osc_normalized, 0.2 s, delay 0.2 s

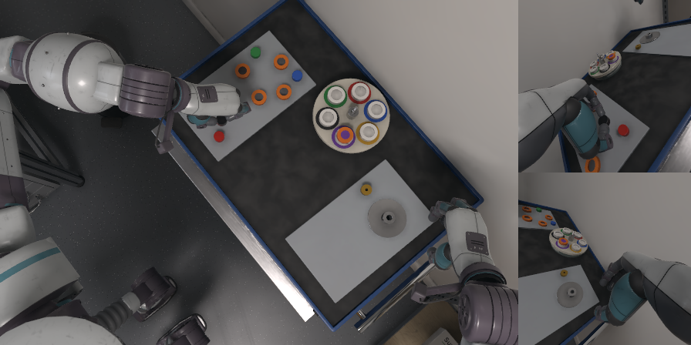R 769 -224 156, 1 0 -100, 82 57 1, 46, tips 21 25 153, 34 92 155, 9 91 155. L 604 252 58, 0 0 -100, -93 37 0, 7, tips 24 -37 133, 26 -76 135, 9 -54 81. Base. Camera 486 -25 1042, 10 13 -99, 77 -63 0

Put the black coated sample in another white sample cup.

[0.000, 0.000, 0.000, 0.000, 0.000, 0.000, 0.21, 0.000, 0.000, 0.000, 0.000, 0.000, 0.000, 0.000, 0.000, 0.000, 0.232, -0.175, 0.026, 0.000, 0.004, 0.159, 1.00, 0.000, 0.000, 0.000, 0.000, 0.000, 0.000, 0.000, 0.000, 0.000, 0.000, 0.000, 0.000]
